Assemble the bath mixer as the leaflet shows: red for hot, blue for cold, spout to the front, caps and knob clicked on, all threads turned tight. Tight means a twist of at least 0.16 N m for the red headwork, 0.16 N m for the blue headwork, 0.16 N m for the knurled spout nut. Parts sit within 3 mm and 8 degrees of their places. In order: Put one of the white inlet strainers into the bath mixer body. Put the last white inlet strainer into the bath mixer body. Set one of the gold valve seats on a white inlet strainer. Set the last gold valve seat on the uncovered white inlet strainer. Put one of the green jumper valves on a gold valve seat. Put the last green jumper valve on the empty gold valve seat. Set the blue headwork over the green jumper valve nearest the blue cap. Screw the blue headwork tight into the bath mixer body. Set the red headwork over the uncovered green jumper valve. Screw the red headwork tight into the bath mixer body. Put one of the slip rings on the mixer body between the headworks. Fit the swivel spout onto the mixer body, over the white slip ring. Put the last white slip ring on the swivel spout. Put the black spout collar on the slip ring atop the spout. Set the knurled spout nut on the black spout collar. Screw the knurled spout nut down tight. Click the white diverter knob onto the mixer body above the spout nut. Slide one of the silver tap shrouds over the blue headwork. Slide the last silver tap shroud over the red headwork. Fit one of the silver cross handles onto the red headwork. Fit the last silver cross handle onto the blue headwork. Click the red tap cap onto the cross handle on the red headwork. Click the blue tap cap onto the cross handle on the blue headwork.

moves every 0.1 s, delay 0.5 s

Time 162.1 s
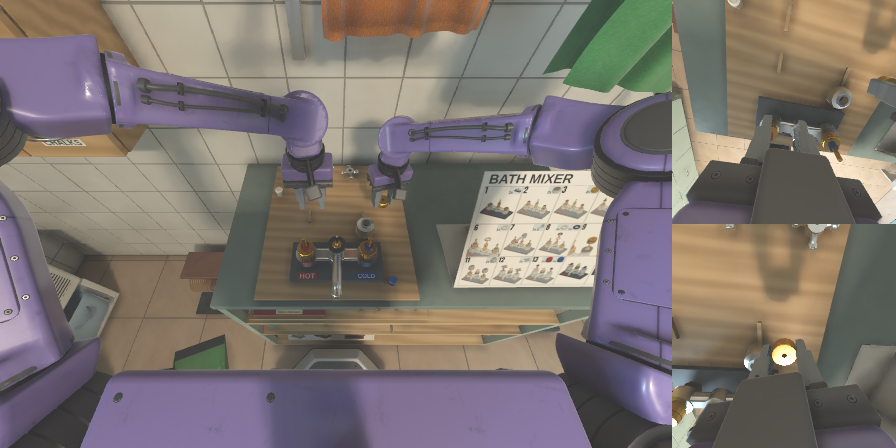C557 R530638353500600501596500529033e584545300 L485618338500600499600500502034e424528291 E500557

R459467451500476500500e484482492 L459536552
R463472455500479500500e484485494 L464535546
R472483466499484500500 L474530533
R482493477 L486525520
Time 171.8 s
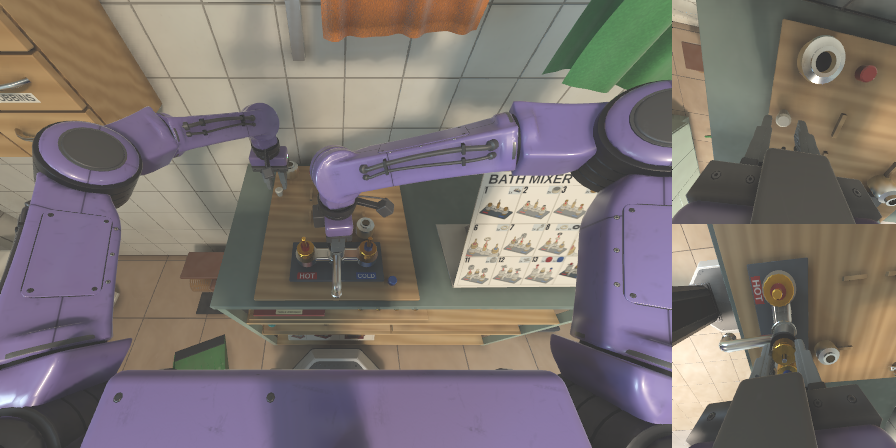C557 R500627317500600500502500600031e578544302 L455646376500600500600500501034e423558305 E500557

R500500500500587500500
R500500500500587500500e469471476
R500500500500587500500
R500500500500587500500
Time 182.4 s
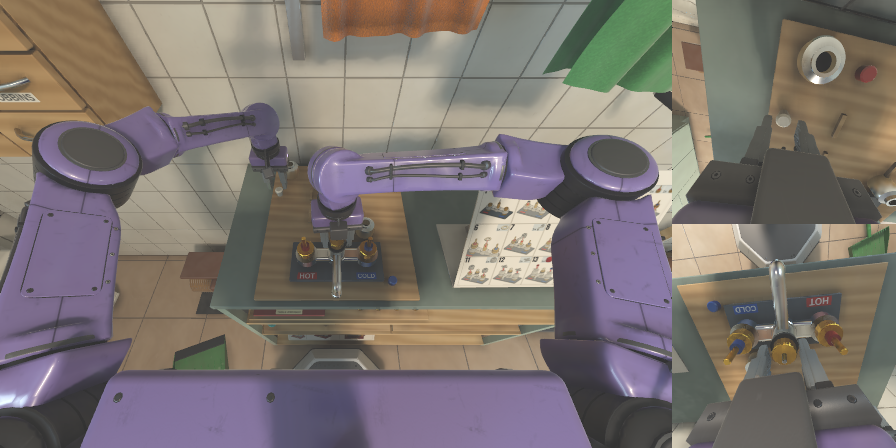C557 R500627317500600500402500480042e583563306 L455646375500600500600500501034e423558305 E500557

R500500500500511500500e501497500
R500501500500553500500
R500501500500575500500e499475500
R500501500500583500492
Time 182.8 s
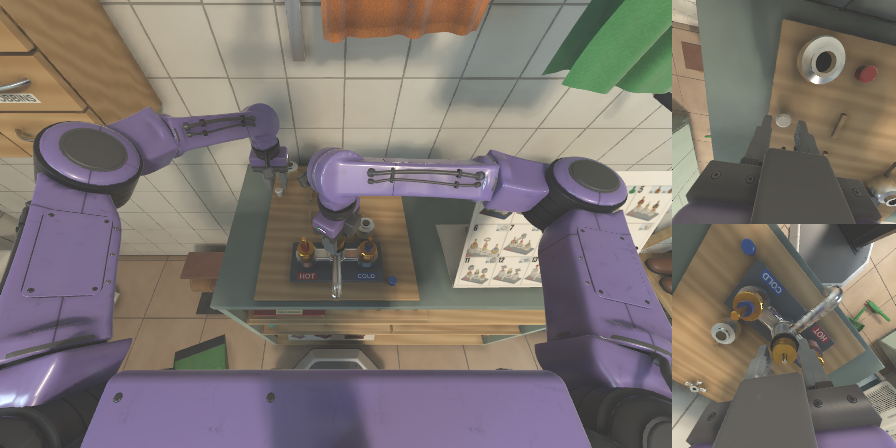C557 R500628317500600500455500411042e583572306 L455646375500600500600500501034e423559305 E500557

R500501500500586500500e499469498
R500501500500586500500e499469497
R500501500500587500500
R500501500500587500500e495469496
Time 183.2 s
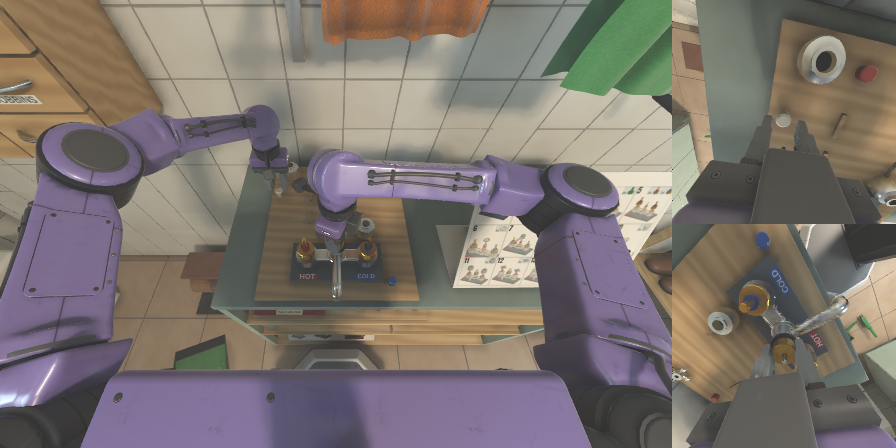C557 R500628317500600500452500412031e583575306 L455647376500600500600500501034e423559305 E500557

R500501500500587500500e494468495
R500501500500587500500e493470495
R500500500500587500500
R500500500500587500500e490467492
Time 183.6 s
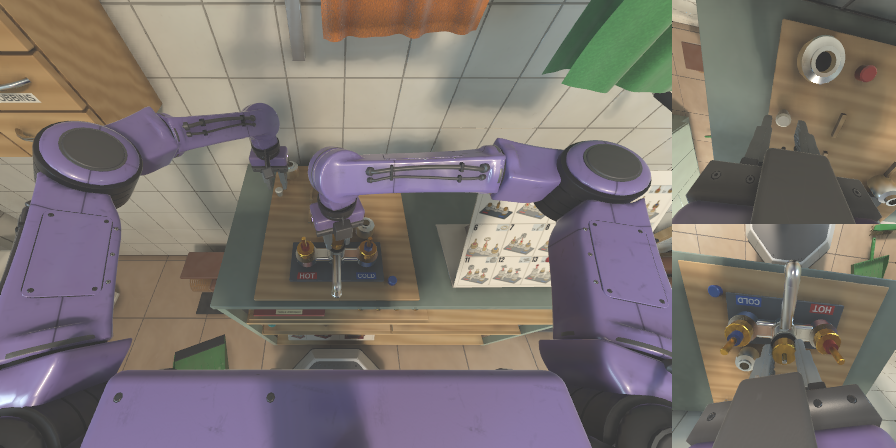C557 R500628317500600500402500481031e583565306 L455646376500600500600500501034e423558305 E500557

R500500500500587500500e488468491
R500500500500587500500
R500500500500587500500e485467489
R500500500500587500500
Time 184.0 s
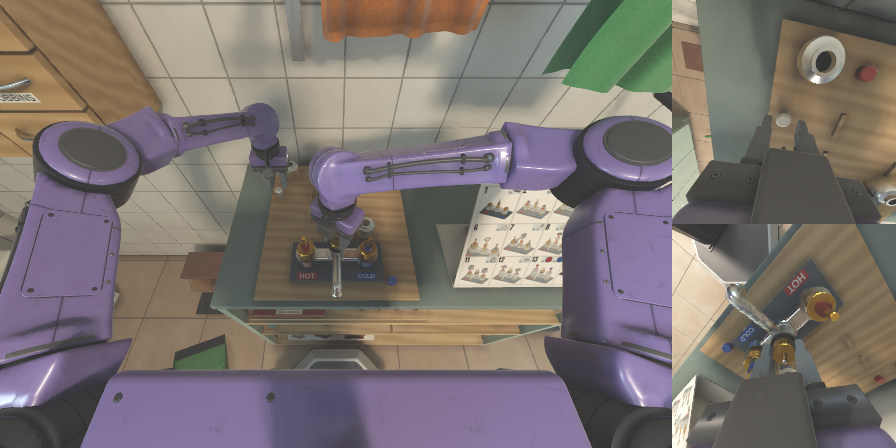C557 R500628317500600500423500564031e582555305 L455646376500600500600500501034e423558305 E500557

R500500500500587500500e481467486
R500500500500587500500
R500500500500587500500e477468482
R500500500500587500500
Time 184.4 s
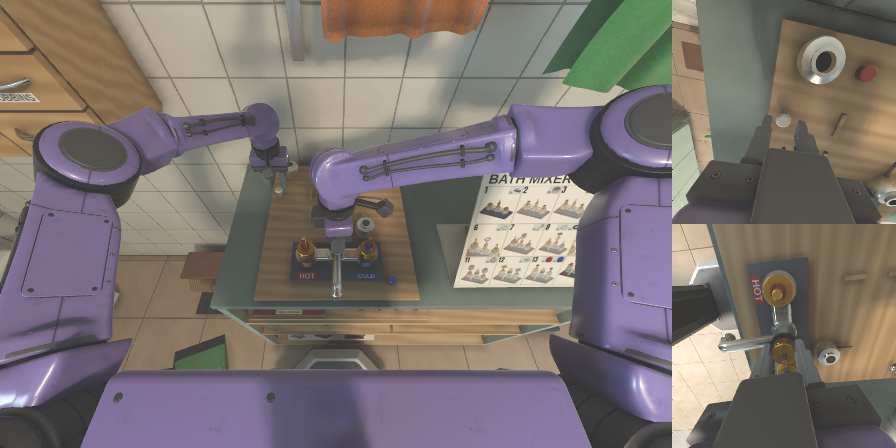C557 R500628317500600500502500600031e578546302 L455646375500600500600500501034e423558305 E500557

R500500500500587500500e472469479
R500500500500587500500
R500500500500587500500e467472476
R500500500500587500500
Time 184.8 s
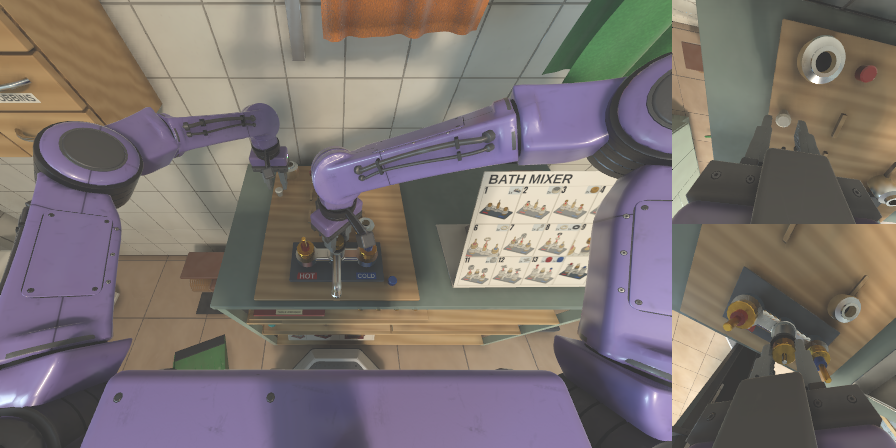C557 R500628317500600500579500562031e573535298 L455646375500600500600500501034e423558305 E500557

R500500500500587500500e464477473
R500500500500587500500
R500500500500583499500e464484473
R500500500500562499500
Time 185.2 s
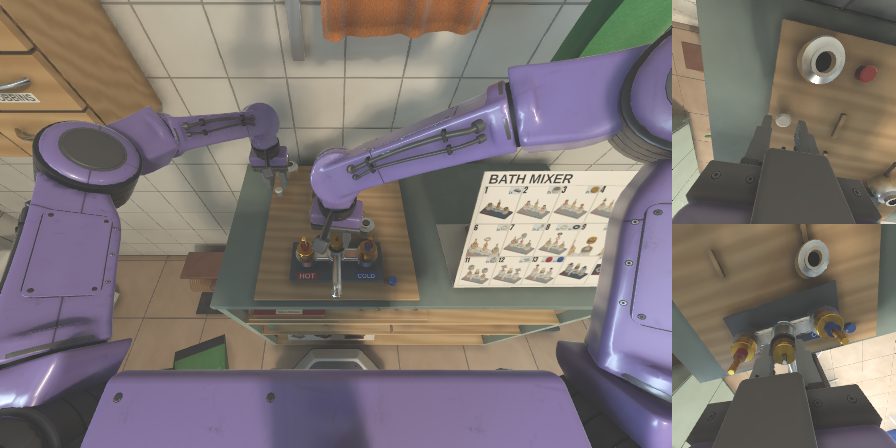C557 R500628317500600500597500477031e565526292 L455646375500600500600500501034e423558305 E500557

R500500500500538499511
hold
hold
hold
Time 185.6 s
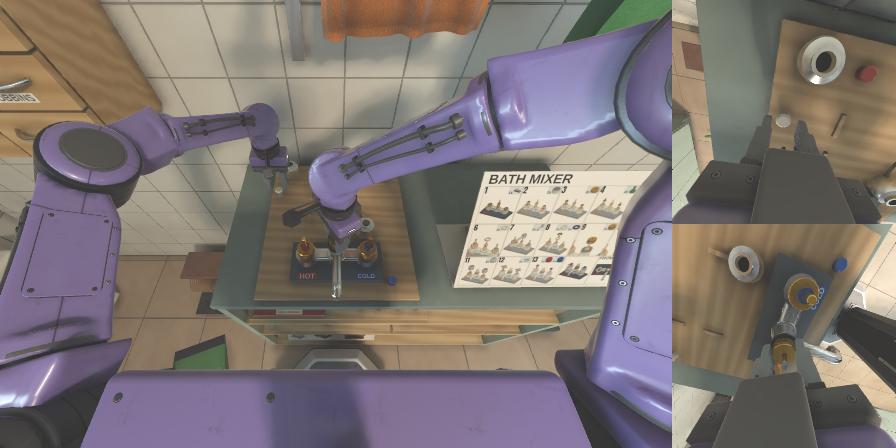C557 R500628317499600500543500410031e555518284 L455646375500600500600500501034e423558305 E500557

hold
hold
R500500500500476500500
R500500500500453500500e521507516
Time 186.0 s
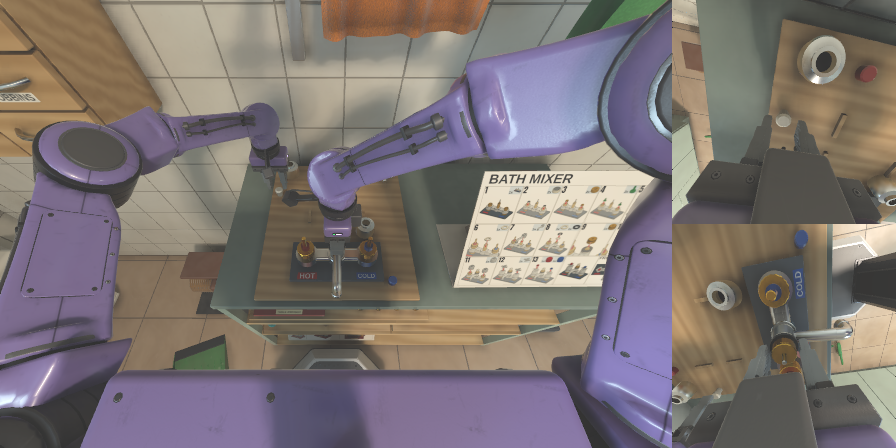C557 R500628317500600500501500400042e548516279 L455646375500600500600500501034e423558305 E500557

R500500500500432500500
R501500500500424500500e535517526
R501500500500420501500
R500500500500420501500
R500500500500419500500e534526525
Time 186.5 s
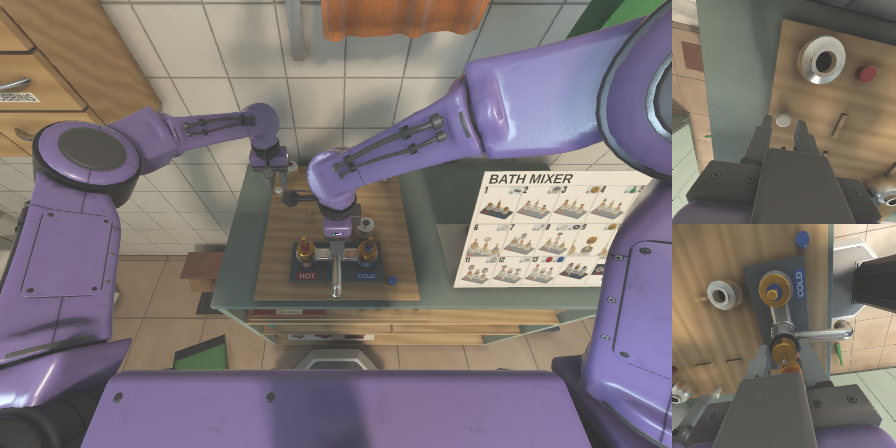C557 R500628317500600500509500400042e548516279 L455646376500600500600500501034e423558305 E500557

R500500500500419500500
R500500501500419500500e530530524
R500500501500419500500
R500500501500419500500e526532520
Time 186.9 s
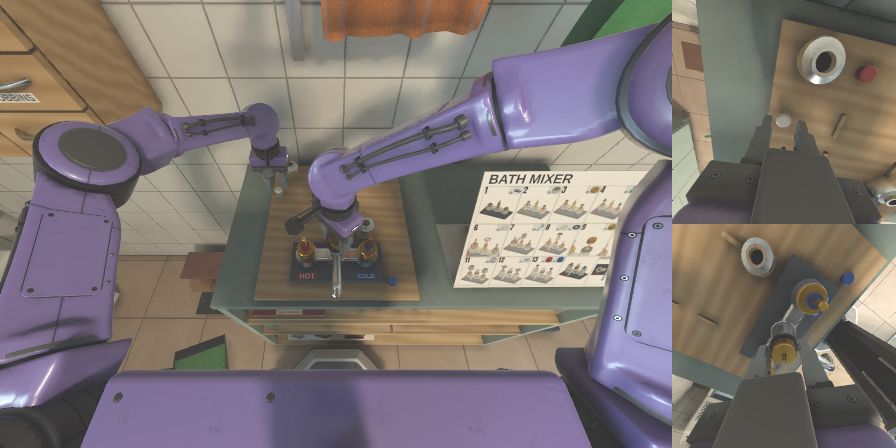C557 R500628317500600500576500435042e557520286 L455646375500600500600500501034e423558305 E500557

R500500500500419500500
R500500500500419500500e522534516
R500500500500419500500
R500500500500419500500e518534513
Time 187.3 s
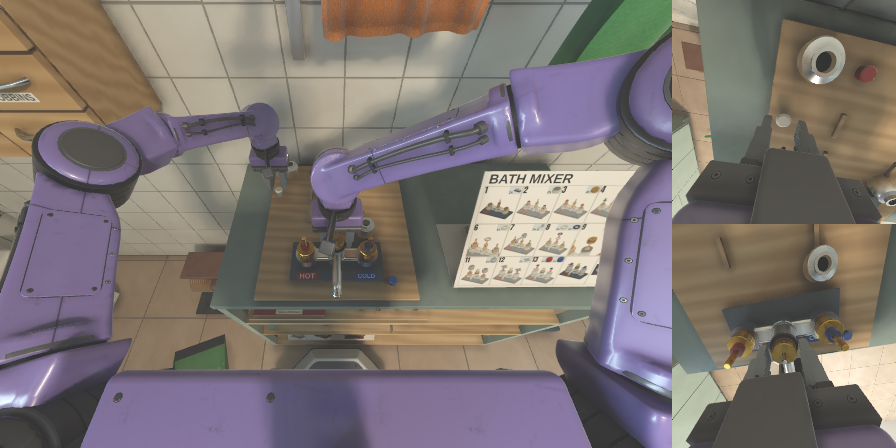C557 R500628317500600500599500512042e567527293 L455646375500600500600500501034e423558305 E500557

R500500501500419500500
R500500500500419500500e515534511
R500500500500419500500
R500500500500418500500e513532508
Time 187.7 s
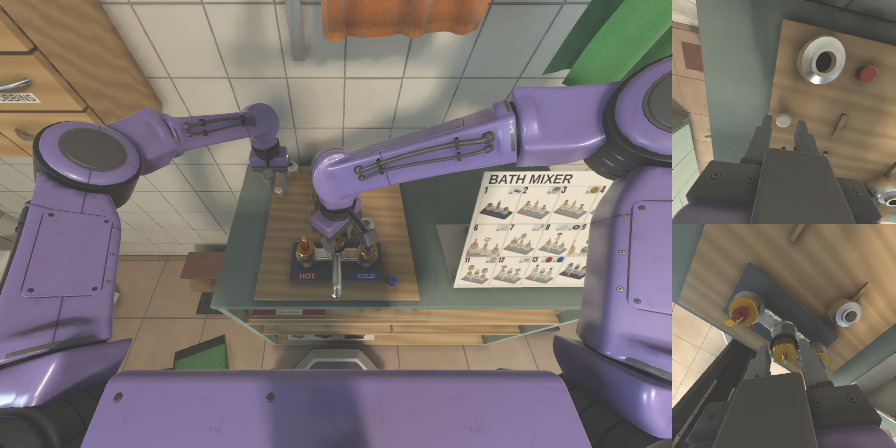C557 R500628317500600500558500582042e574537299 L455646376500600500600500501034e423558305 E500557

R500500500500418500500
R500500500500418500500e509532506
R500500500500419500500
R500501500500419500500e508531504
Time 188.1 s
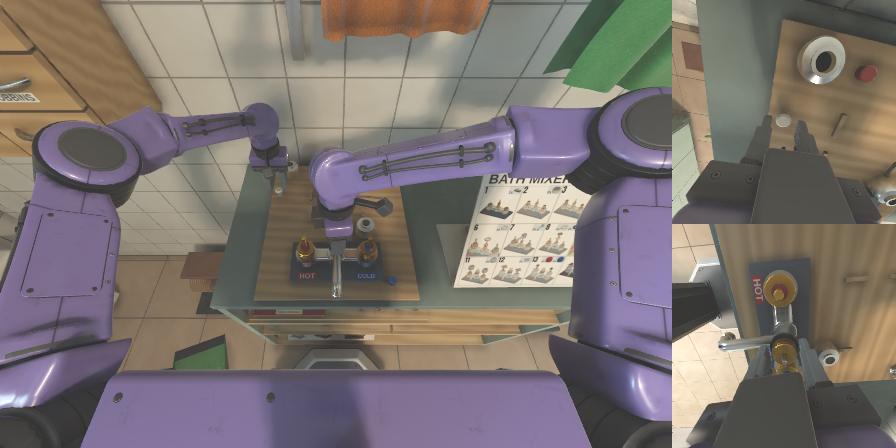C557 R500628317500600500478500598042e578546302 L455646375500600500600500501034e423558305 E500557

R501501500500419500500
R501501500500419500500e504533503
R501500500500422500500
R500500500500442500500
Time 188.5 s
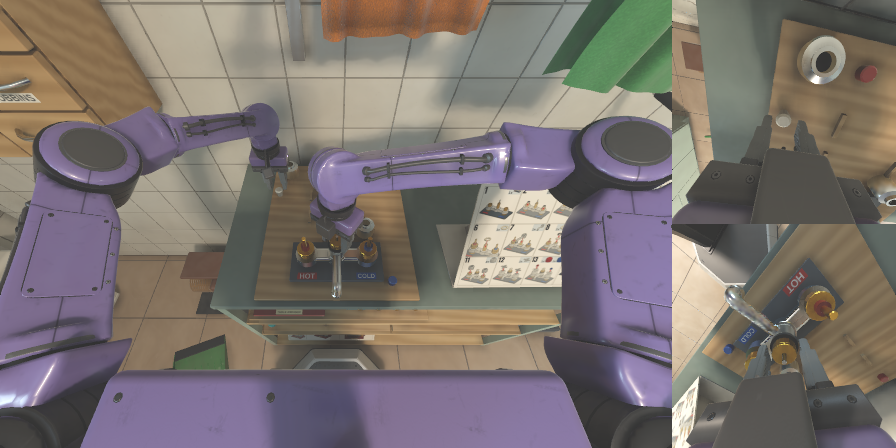C557 R500628317500600500413500549042e581556305 L455646375500600500600500501034e423558305 E500557

R500500500500465500500
R500500500500484500500
hold
hold
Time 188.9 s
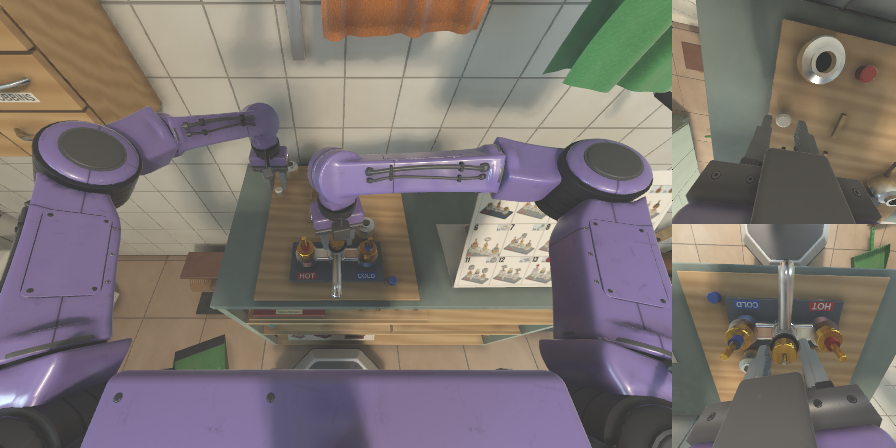C557 R500628317500600500405500468042e583564306 L455646375500600500600500501034e423558305 E500557

hold
hold
R500500500500524500480
R500500500500548500500e499483499
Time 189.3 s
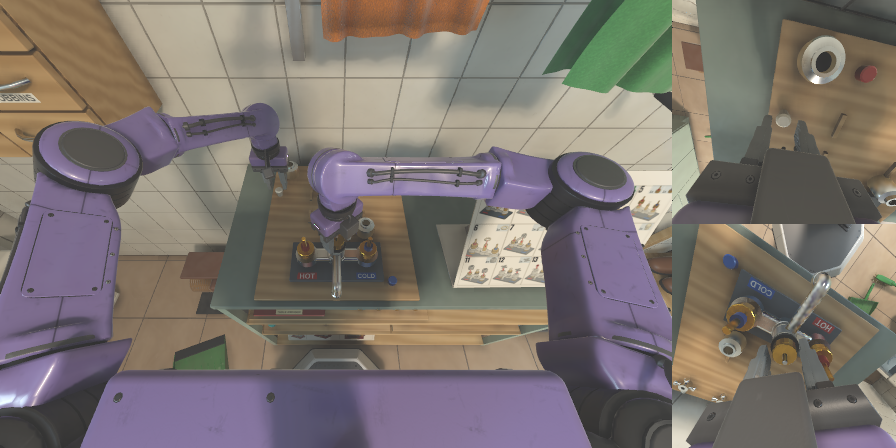C557 R501628317500600500425500434042e583570306 L455646375500600500600500501034e423558305 E500557

R500500500500569500500
R500500500500578500500e497475498
R500500500500581500500
R500500500500583500500e495471496
R500500500500583500500e494470495
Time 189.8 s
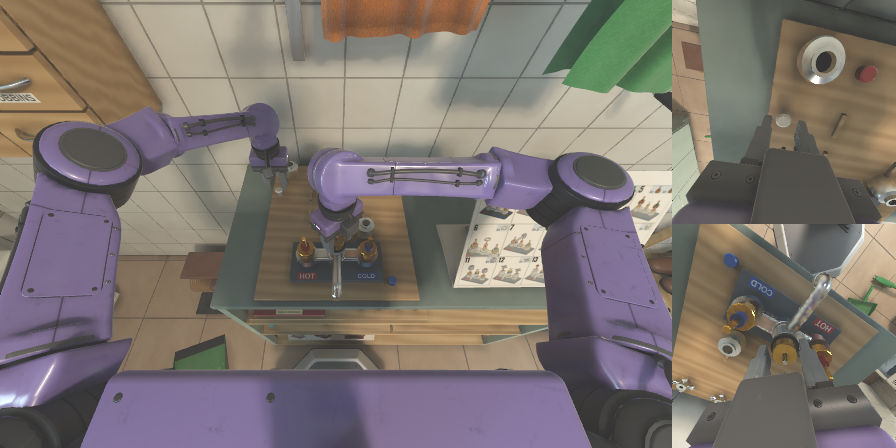C557 R500628317500600500424500435032e584570306 L455646375500600500600500501034e423558305 E500557

R500500500500583500500
R500500500500583500500e492468493
R500500500500583500500e490469493
R500500500500584499500
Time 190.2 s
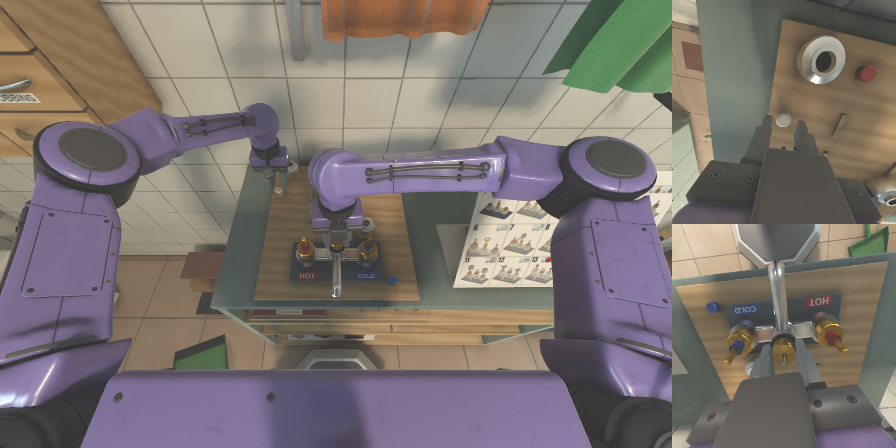C557 R500628317500600500400500502032e583562306 L455646376500600500600500501034e423558305 E500557

R500500500500584499500e487469491
R500500500500583499500
R500500500500583500500e485469488
R500500500500583500500
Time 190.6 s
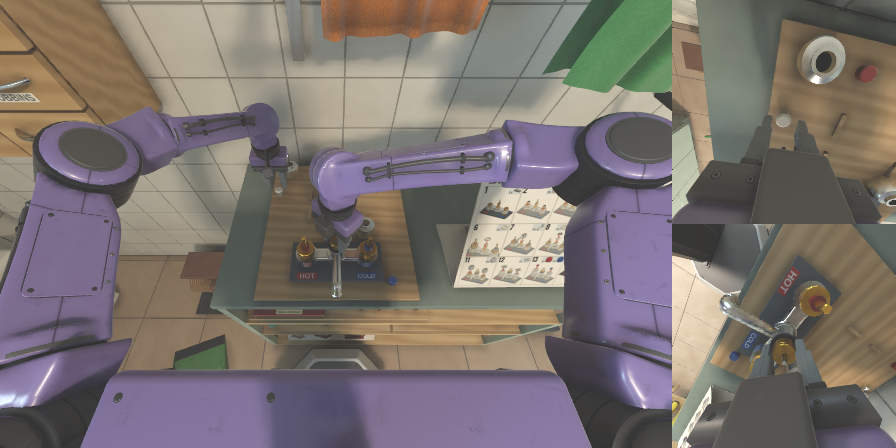C557 R500628317500600500435500576032e581553304 L455646376500600500600500501034e423558305 E500557

R500500500500583500500e481468485
R500500500500583500500
R500500500500582500500e477469482
R500500500500573500500
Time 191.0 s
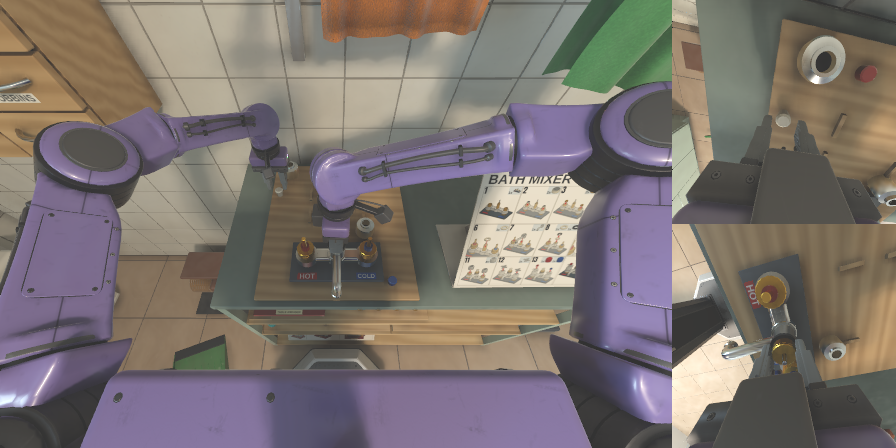C557 R500628317500600500516500599032e577544301 L455646376500600500600500501034e423559305 E500557

R500500500500562500500
R500500500500552500500e482482486
R500499500500547500500
R500499500500545500500
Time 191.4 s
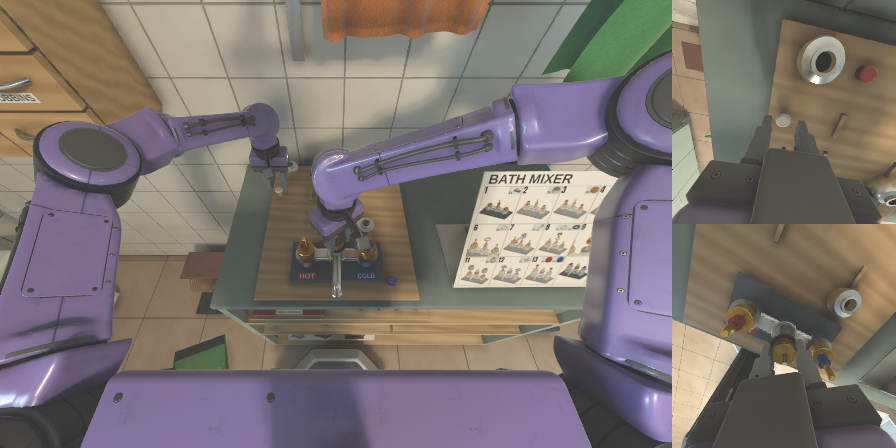C557 R500628317500600500584500554032e572534297 L455646376500600500600500501034e423558305 E500557

R500499500500544499500e483486487
R500499500500544499500
R500499500500544499500
R500499500500545500500e482488486
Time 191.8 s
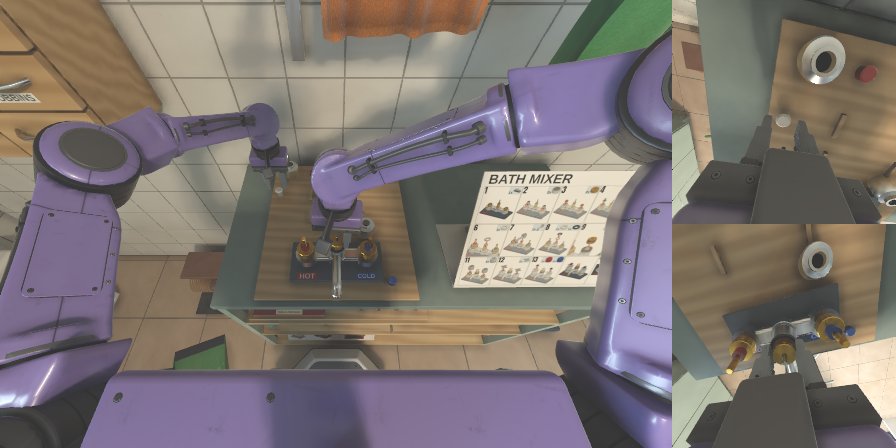C557 R500628317500600500599500487032e565526292 L455646375500600500600500501034e423558305 E500557

R500499500500545500500
R500499500500545500500
R500499500500543500500
R500499500500536500500e484493488
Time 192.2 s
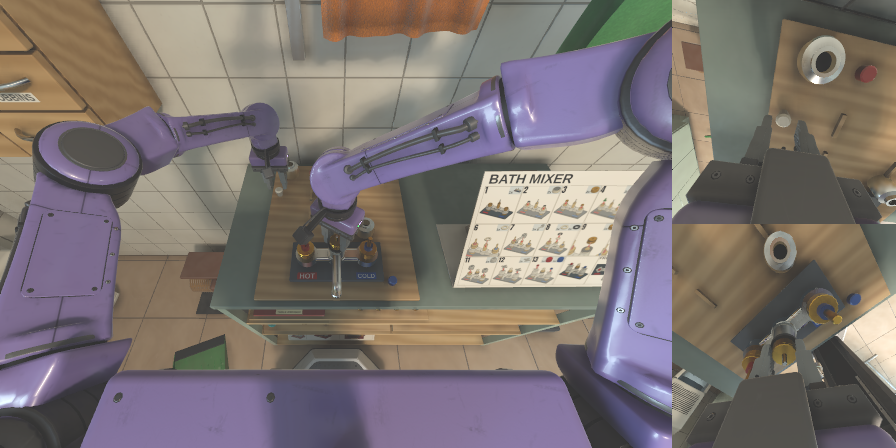C557 R500628317500600500583500444032e560522288 L455646375500600500600500501034e423558305 E500557

R500500500500491500500
hold
hold
hold
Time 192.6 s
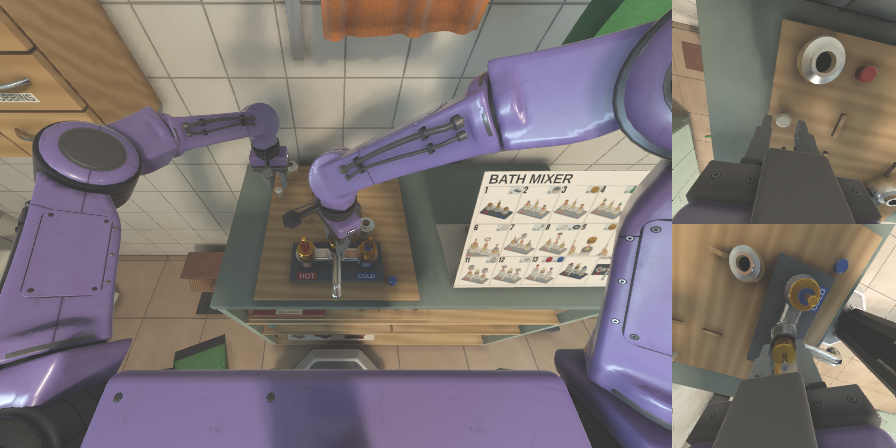C557 R500628317500600500549500413032e555518284 L455646375500600500600500501034e423558305 E500557

hold
hold
R500500500500506500500 L500509500
R500500500500513500500 L500517500
